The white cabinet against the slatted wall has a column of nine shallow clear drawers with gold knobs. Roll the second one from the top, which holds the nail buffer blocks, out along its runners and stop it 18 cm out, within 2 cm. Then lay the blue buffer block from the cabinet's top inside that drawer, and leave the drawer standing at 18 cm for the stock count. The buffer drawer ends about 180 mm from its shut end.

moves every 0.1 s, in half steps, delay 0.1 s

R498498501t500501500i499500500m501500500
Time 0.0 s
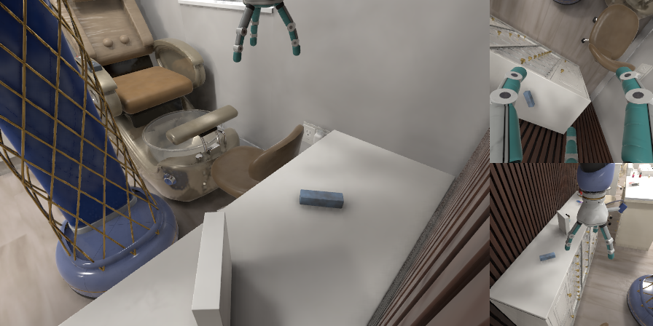C538 R509539415500600500572500569142t500418647i571541647m429541647e446464396

R498506499496500501500t500512500i490494500m510494500
R497522495489498501500
R495544490481496500500t500511499i491495499m509495499e503514532
R493562483472494502500t500507499i491495499m509495499e503534545
R489580480464492502500t500506500i490495500m510495500
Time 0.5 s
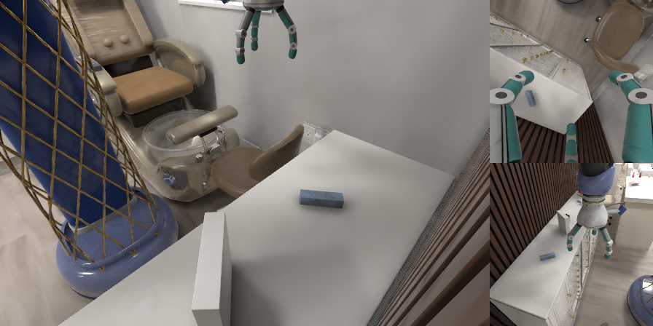C538 R509542414499600496571503570124t500430647i561535647m439535647e446464398

R487592475456488499500t500505500i490494500m510494500
R483596472451486497500t500506500i489494500m511494500e490560574
R480598469447484494500t500507500i490494500m510494500
R478596468448484492500t500508500i490494500m510494500e475588568
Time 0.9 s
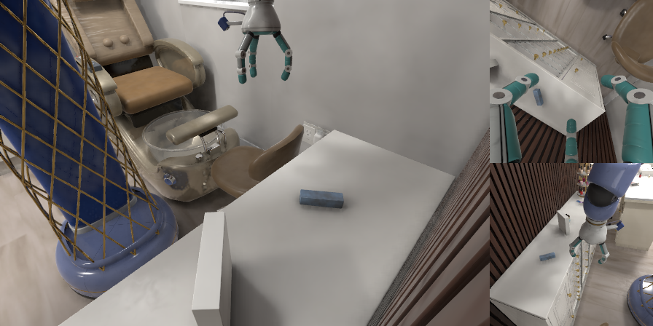C538 R507555409499597476568518571101t500438647i549528647m451529647e446470408

R477592466446482492500t500508500i490494500m510494500e471580567
R474590467449480491500t500508500i490494500m510494500e465592558
R476584468450480491500t500509500i490494500m510494500e469580555
R474582469453480490500t500510500i496497500m504497500
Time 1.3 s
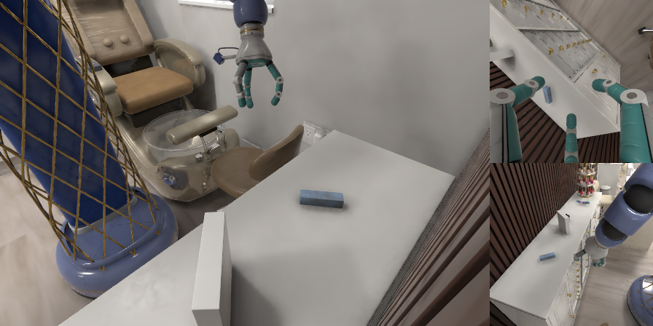C538 R504570403505587451562536570077t500447646i537522647m463522647e443483418

R472580468455480490500t500512500i496497500m504497500
R472578468457478491500t500512500
R470574468459478492500t500504499i492496498m508496498
R470570468461478492500t500514496i478488492m522488492
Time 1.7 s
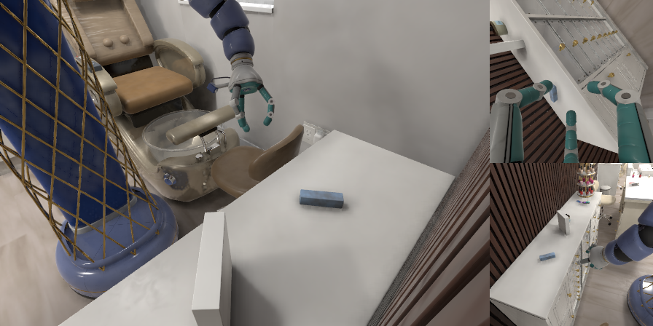C538 R501583398515572433557549566058t500461647i531518647m469518647e439494426

R468568467462478493500t500506499i493496498m507496498
R470566468463478491500t500515497i487493495m513493495
R466564467464478493500t500495502i512507504m488507504
R466566467466478494500t500494502i512507504m488507504
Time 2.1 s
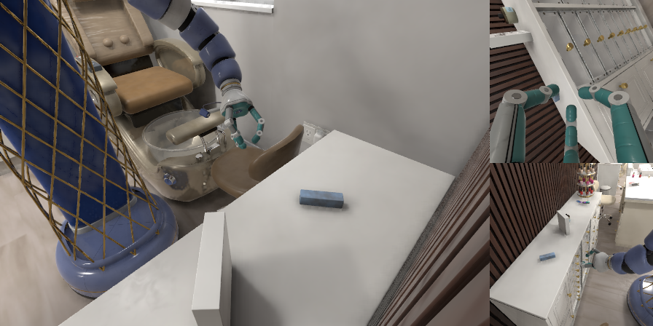C538 R497593392526557422552560561031t500472644i518510643m482510643e435505432

R466562467468478494500
R467562465468478494500
R465562462468480494500
R467562463470480495500
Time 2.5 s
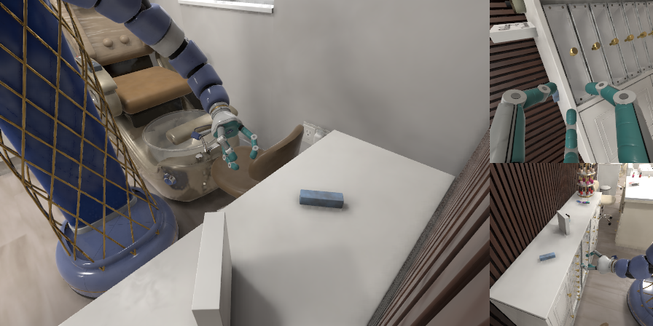C538 R492603386537541417547569555052t500466646i529517647m471517647e430519432

R468560461470480495500e462606467
R469558459472480496500e462606459
R468558455473482494500
R473556452475482494500
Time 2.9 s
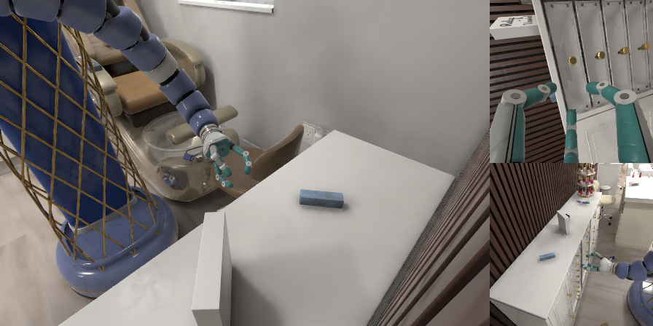C538 R487612380546527415543577548053t500466646i530517647m470517647e425534429

R473556450475482494500
R479548445475484494500
R483544447478486495500
R485538452482488497500
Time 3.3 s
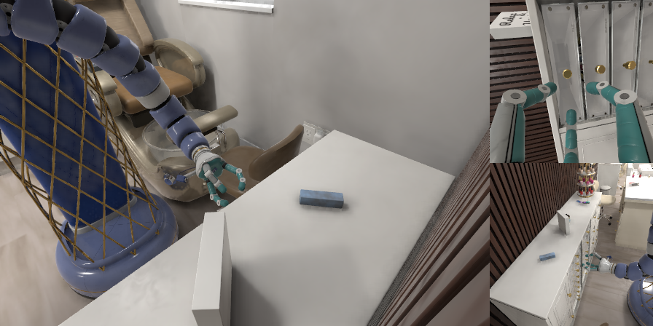C538 R484620372554514417541581541053t500466646i530517647m470517647e420549422

R490528457487490496500
R494518471490494497500
R495512482
hold
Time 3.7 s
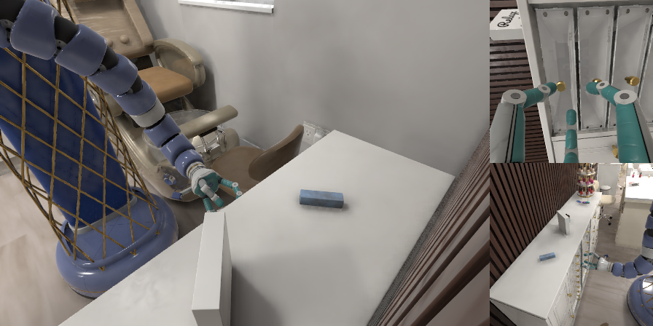C538 R483625365559506420541584536053t500466646i530517647m470517647e418559417

hold
hold
hold
hold
R498510501e499512498
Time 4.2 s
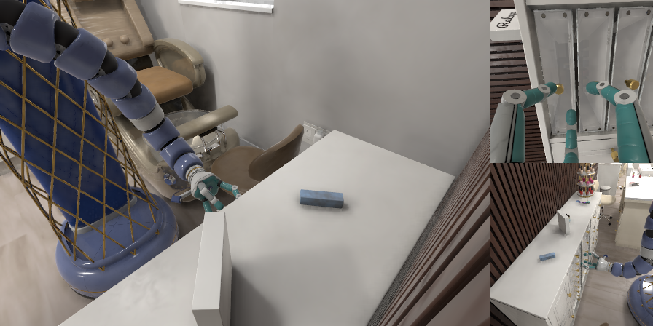C538 R482626364559505420541584535053t500466646i530517647m470517647e417560416

R498526501e499530498
R498546499e498550499
R500558500e496564499
R500562500e496566499
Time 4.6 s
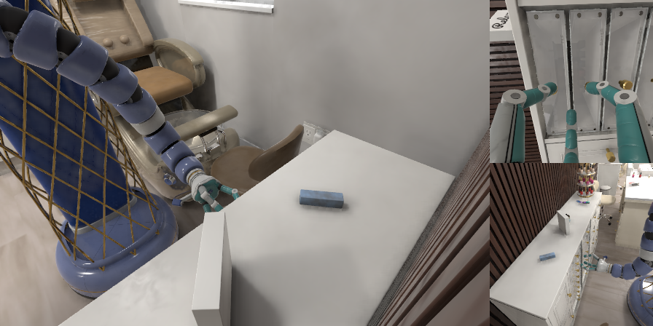C538 R482630364559505420541584535053t500466646i530517647m470517647e417564416

R499558502e498560499
R501542502e506544502
R501524502e506524500
Re504508499
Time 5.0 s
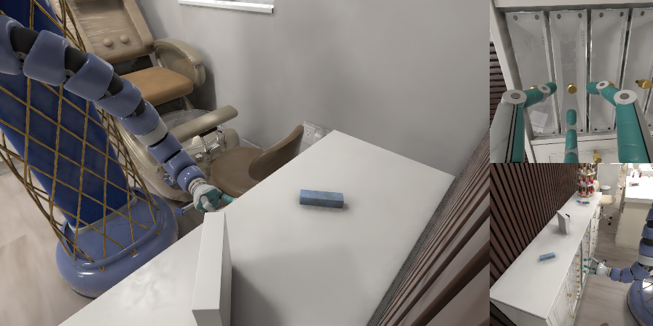C538 R482639364559505420541584535053t500466646i530517647m470517647e416573416

hold
hold
hold
R507500492t500502500i498499500m502499500
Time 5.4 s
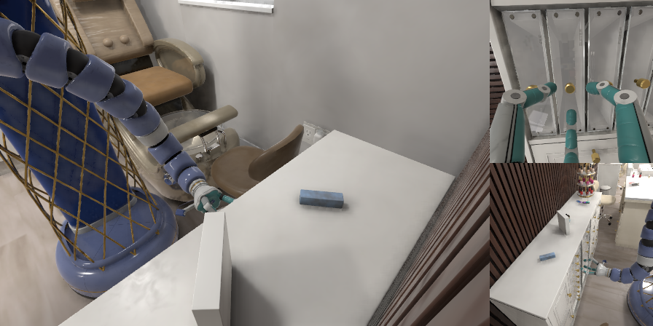C538 R482640364559505420541584535053t500466646i530517647m470517647e417574416

R516500482t500505500i496497500m504497500
R525500472
R531498468t500505500i496497500m504497500
R530498469500498500500t500505500i495498500m505498500
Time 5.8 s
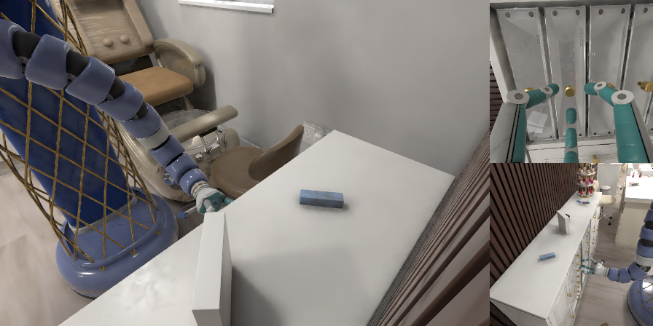C538 R485640361559505419541584535045t500470646i527515647m473515647e417575414

R528496471i495498500m505498500
R522496477t500504500i495498500m505498500
R517496484t500504500i496497500m504497500
Rt500504500i496497500m504497500
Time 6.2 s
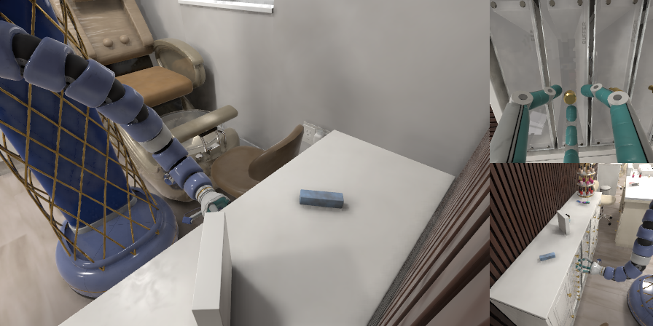C538 R489640357560505420541584535033t500475646i521513647m479513647e419576411

Rt500504500i496497500m504497500
Rt500504500i495498500m505497500
Rt500504500i495498500m505498500
Rt500504500i495497500m505497500
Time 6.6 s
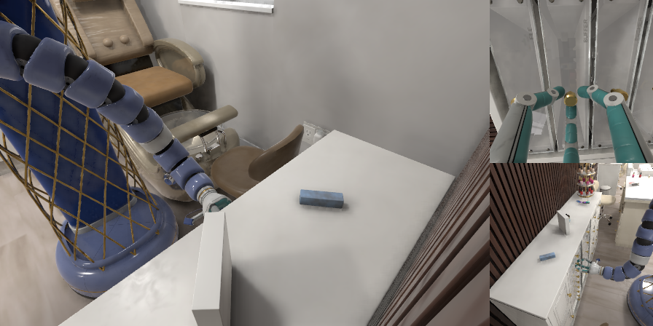C538 R490640356560505420540584535023t500480646i517510647m483509647e419576410

Rt500504500i495497500m501500500
R498500499t500499500i495497500
Rt500506497i492495495m510494495
Rt500518490i478487484m525485484
Rt500525486i472484477m532481476
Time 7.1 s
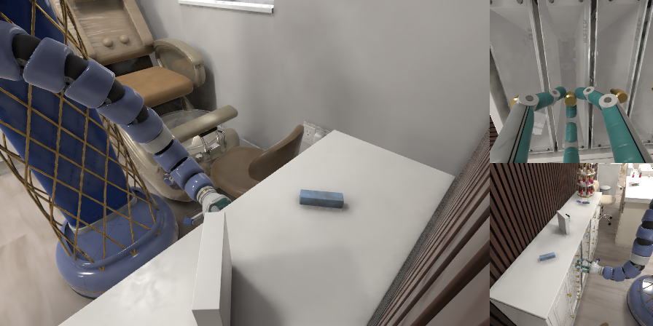C538 R490640356560505420540584535018t500482647i512507647m484509647e419576410

R494498505
R491498510i473485479
R482498519t500526484i470482475m533480473
R475498526t500528481i467481470m536478468
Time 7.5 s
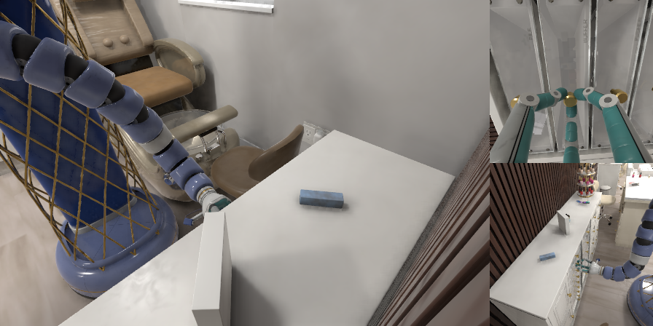C538 R490640356560505420540584535014t500484646i511507646m486509647e419576410

R464498535t500525484i470483475m533480473
R457498543t500522487i474484479m530481477
R448498555
R439500563
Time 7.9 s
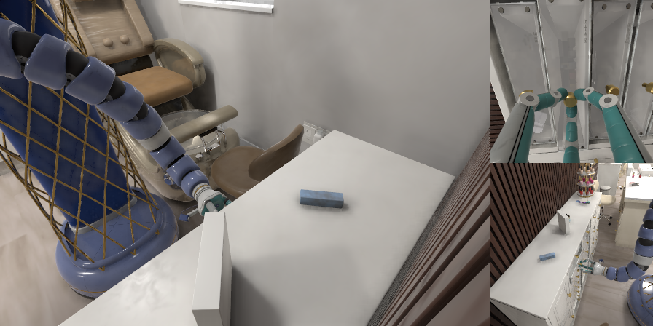C538 R485640360560505420540584536014t500484645i511507646m486509646e418575413

R430498571
R427498576t500525485i470483475m533479473
R425498575t500528482i467481471m536477468
R427498574t500527483i468481472m535477469
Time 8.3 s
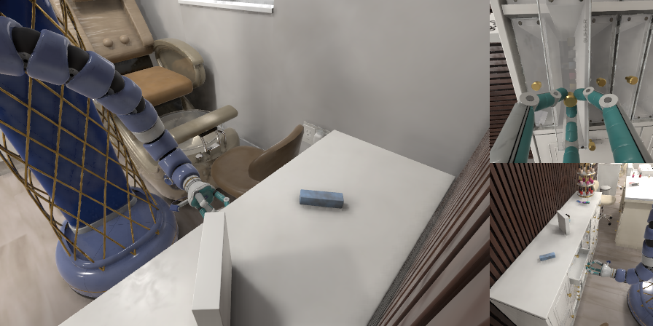C538 R476640370560505420540584536014t500484645i511507646m486509646e414573420

R433498569t500528482i467481470m536477468
R439498563t500527483i468481472m535477469
R448498553t500528482i467481470m536477468
R457498543t500523487i472484478m530480476
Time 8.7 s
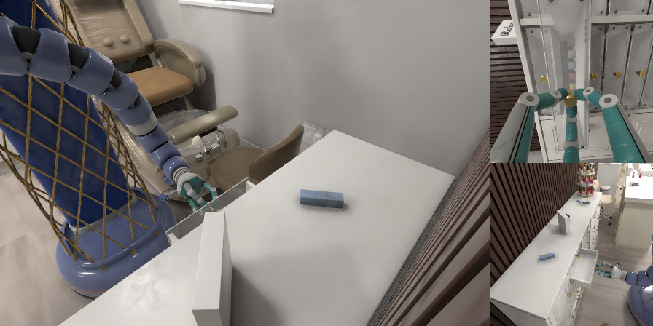C538 R465640381560505420540584536014t500484645i511507646m486509646e408572428

R469498534t500525485i470483475m533478473
R476498524t500522488i474485480m529480477
R485498516i474485479
Rt500525484i470483475m533479472
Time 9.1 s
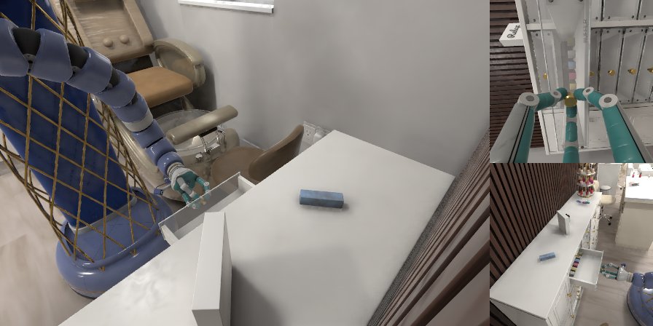C538 R460640387560505420540584536014t500484646i511507646m486508646e405572433

Rt500523487i474485479m529480477
Rt499525484i470483475m532478472
Rt499528482i467481471m535477468
Rt499531479i465480466m538475463
Rt500514492i479488485m524484483
Rt500483499i507504500m497501500
Rt500487497i510506500m496501501
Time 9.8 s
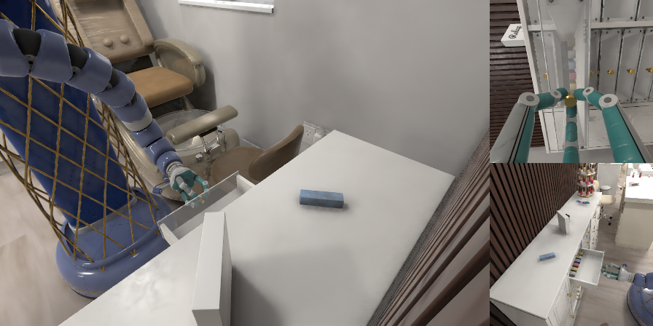C538 R459640388560505420540584536014t500484646i511507646m486508646e404573433

Rt500489495i509506498m495502500
Rt500480499i506504500
Rt500485503i498499501m501500500
Ri496497502
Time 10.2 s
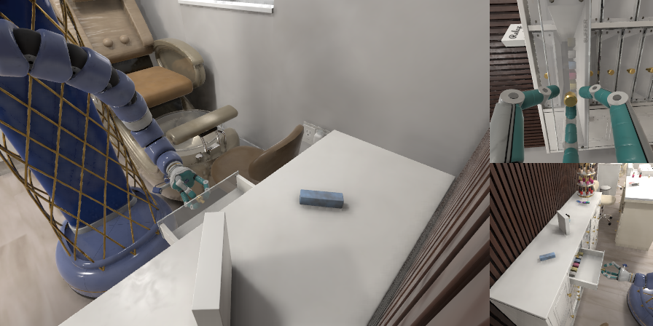C538 R459640388560505420540584535034t500468642i520512644m482510647e404573433

Rt500497503i495497501m503499500
hold
Rm502499500
Rm504498499
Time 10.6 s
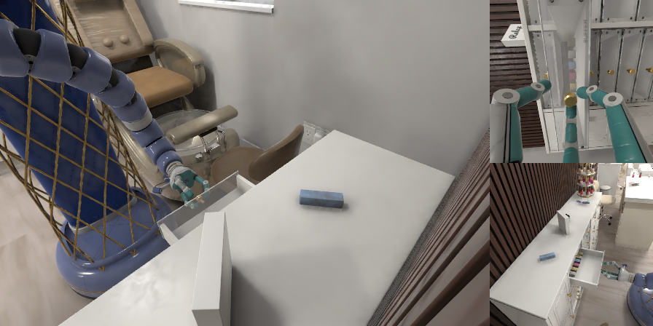C538 R459640388560505420540584535038t500457646i515509646m483509647e404573433

Rm505498499
Rm506497498
Rm506497498
Rm506497497
R498500499
R499504502
R498510506m505497496
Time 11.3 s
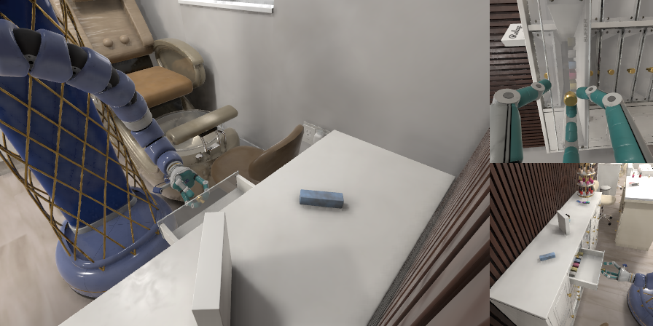C538 R459640388560505420540584535036t500457646i515509646m485509647e404573434

R487508517
R474504530m503498497
R471492541501504504500m501499499
R480482546502508507500m498500502
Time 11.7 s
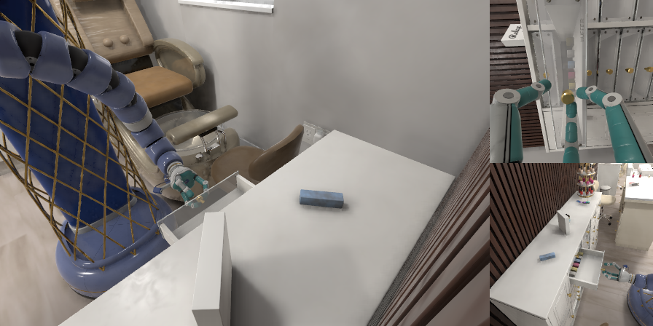C538 R458641390560505420541584535034t500457646i515509646m488508645e403574435

R503464545505516512500m497502503
R525450541507522517500
R545440530508524521500e545416537
R556436523512524522500
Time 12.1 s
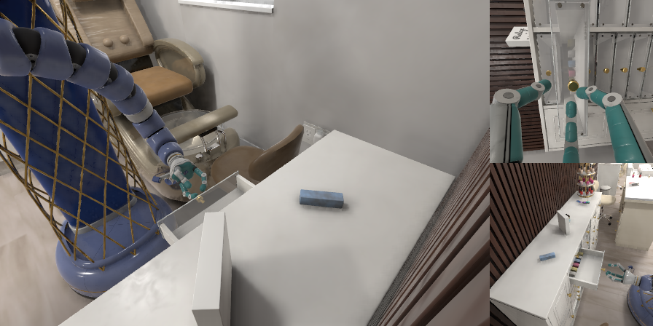C538 R457637396554509416538586534036t500457646i515509646m486508646e403568440

R562432515513524525500
R572426510518524529500
R587416502522524532500
R597412492527524533500
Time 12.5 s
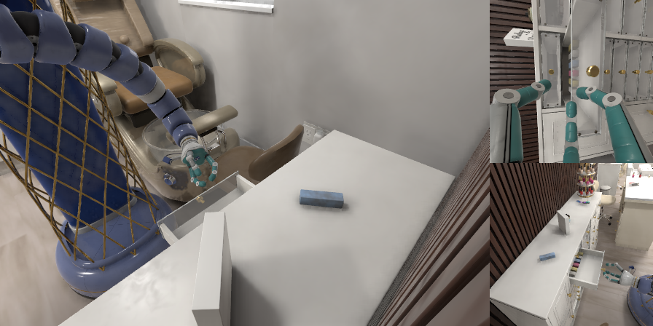C538 R466627399540521411532588535036t500457646i515509646m485509647e412554443

R600410482531522535500
R606410474538518533500
R604414469541512531500e576392429
R608410462544508526500e572396413
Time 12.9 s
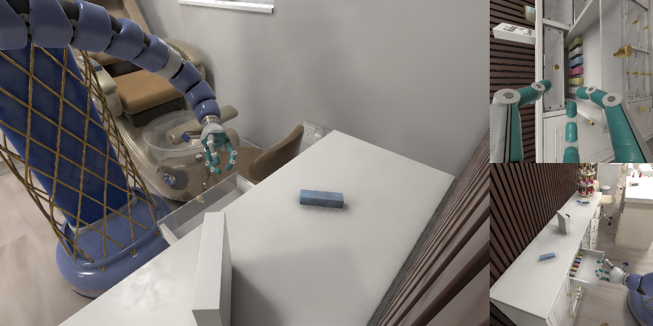C538 R480615397523541412521587545036t500457646i515509646m485509647e424537438

R604414454547506525500e572400409
R604414446548504521500
R603418437550500515500
R602420433551498509500e557424381
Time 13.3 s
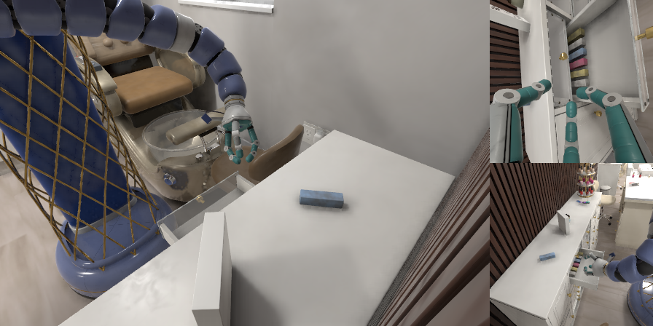C538 R496603390511563423512576564036t500457646i515509646m485509647e436522425

R597430427553496504500e547442372
R594442424553496497500e539462372
R590454419552496493500
R586468416550496486500
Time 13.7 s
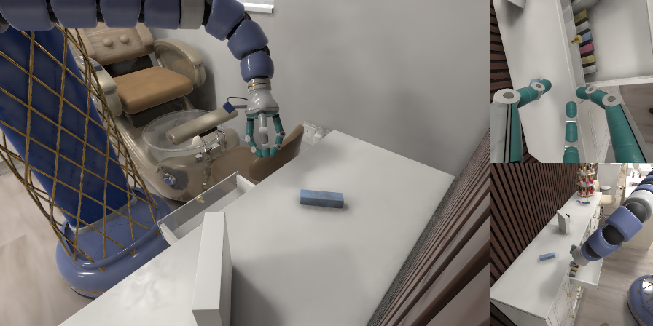C538 R512592381509582444508556583036t500457646i515509646m485509647e444511408

R579482413550496480500
R574492414547498475500
R568502414545500470500
R557508421539502468500
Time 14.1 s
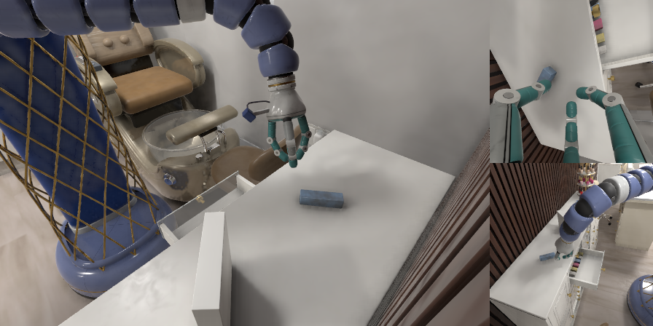C538 R525588369517593468510531595036t500457646i515509646m485509647e448509388

R549510427535504467500
R540510439528504471500
R528510450522504475500
R519512466517502480500
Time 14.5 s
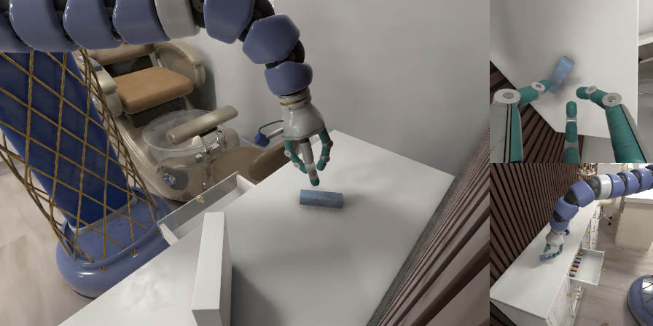C538 R534588358531594486515510598036t500457646i515509646m485509647e446513372

R510512474513502485500
R505510485
hold
hold
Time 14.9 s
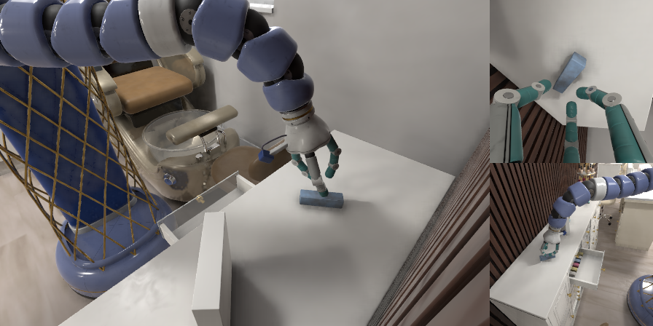C538 R537590353539592493516501599036t500457646i515509646m485509647e444518366

hold
hold
hold
hold
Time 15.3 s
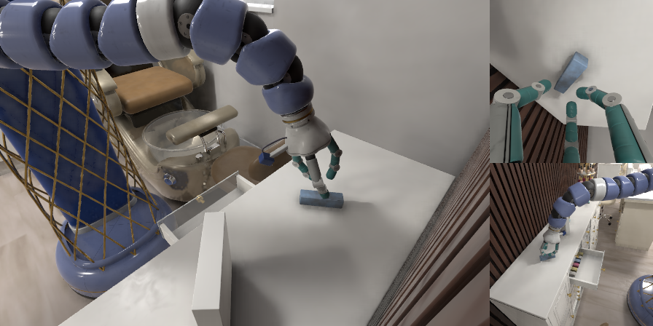C538 R538590353540591493516500599036t500457646i515509646m485509647e443519365

hold
R497496503
Re502504501
hold
